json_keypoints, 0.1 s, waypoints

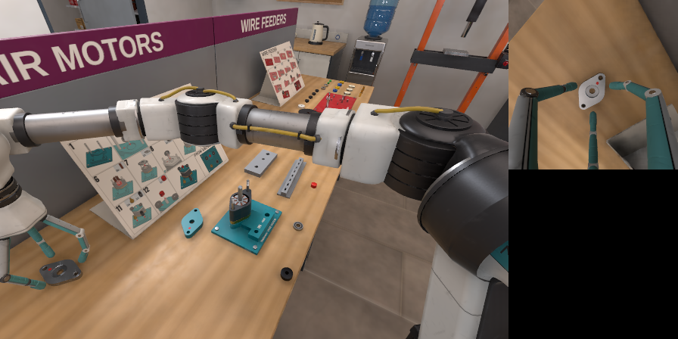R 707 -290 878, 0 0 -100, -25 -97 0, 73, tips 0 -43 199, 37 22 199, -38 21 199. Base. Camera 329 43 1377, -12 -79 -61, -99 12 4
{"arm": {"points": [707.5, -290.4, 998.3, 719.0, -245.0, 878.3, 695.3, -335.4, 878.2], "thumb": [0.0, -42.9, 199.2], "index": [37.4, 21.7, 199.4], "middle": [-37.5, 21.4, 199.4]}, "base": [0.0, 0.0, 0.000]}

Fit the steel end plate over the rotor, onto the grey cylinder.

{"arm": {"points": [707.6, -290.6, 987.7, 719.0, -244.9, 867.8, 695.3, -335.7, 867.7], "thumb": [0.0, -42.2, 199.2], "index": [36.9, 21.5, 199.4], "middle": [-37.2, 21.2, 199.4]}, "base": [0.6, -0.4, 0.000]}
